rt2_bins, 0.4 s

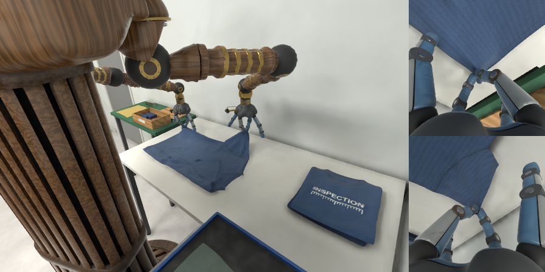R 715 -429 117, 2 -2 -100, 90 -44 3, 0, tips 0 -6 179, 128 0 172, 2 9 181, -116 0 177. L 829 44 69, 2 -1 -100, -89 45 -2, 0, tips 0 6 179, 115 0 177, 0 -11 180, -126 0 173. Base. Camera -422 -579 694, 83 31 -47, 31 -95 -8

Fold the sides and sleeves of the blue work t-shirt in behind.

0 94 143 169 128 128 128 255 128 128 128 128 128 128 128 128 128 128 128 128 115 136 144 128 128 129 255 128 128 128 128 128 128 128 128 128 128 128 128 128 128 128
